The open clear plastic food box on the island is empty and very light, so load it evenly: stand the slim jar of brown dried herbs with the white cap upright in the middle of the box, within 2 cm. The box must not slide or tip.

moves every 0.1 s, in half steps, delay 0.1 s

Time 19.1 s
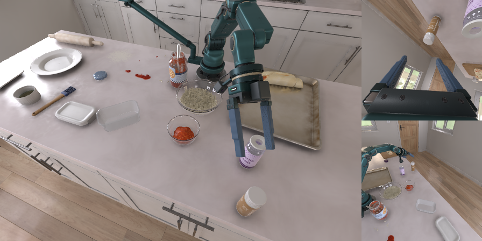C550 R540585292512559420591525532080

R517562433495520468500
R511568450498516475500
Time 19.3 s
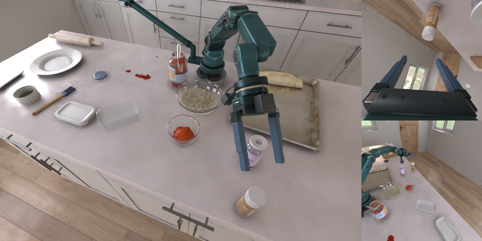C550 R542588287512556418595518527080

R506560466501512483500
R502540482501508489500
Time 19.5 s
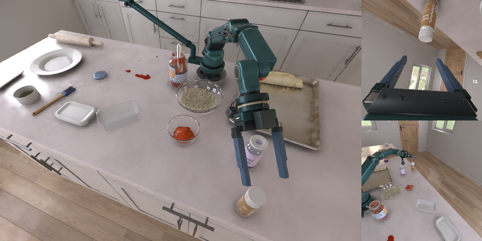C550 R543594282513555417597510521080

R499522492
hold
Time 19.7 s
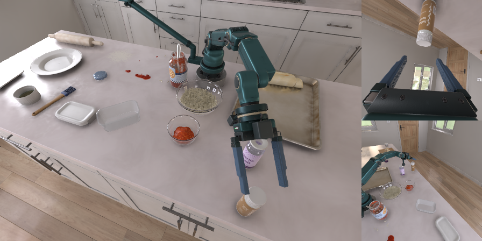C550 R544598280512554417598506518080

hold
R500500500
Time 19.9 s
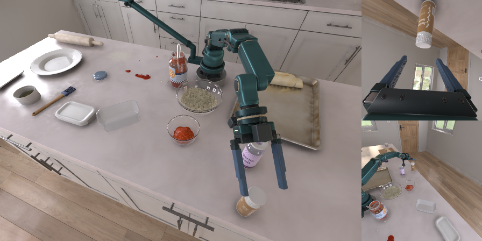C550 R544599279512554417598505518080

hold
R501512497
R502530493503502497500
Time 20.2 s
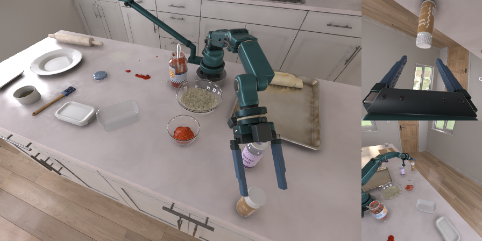C550 R544599279512554417598505518080

R501554491505504496500
R501572491507506496500
